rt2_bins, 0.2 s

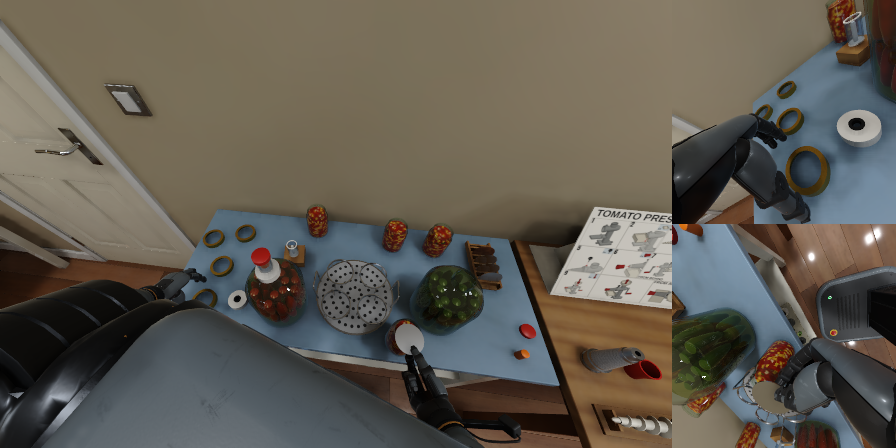R 279 -92 151, 79 60 -13, -8 -11 -99, 0, tips 17 41 123, 24 55 124, 6 53 124, -13 42 57. L 177 536 55, 0 -1 -100, -92 -38 0, 90, tips 17 6 124, 28 -100 125, 6 -100 125, -13 -40 67. Base. Head 25 53. Camera 116 32 769, 55 25 -80, 42 -91 0

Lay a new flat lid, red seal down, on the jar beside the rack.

0 134 124 117 121 128 128 255 128 128 128 128 128 128 128 128 128 128 128 128 131 121 112 128 128 128 16 128 128 128 128 128 128 128 128 128 128 128 128 128 128 128 128 128
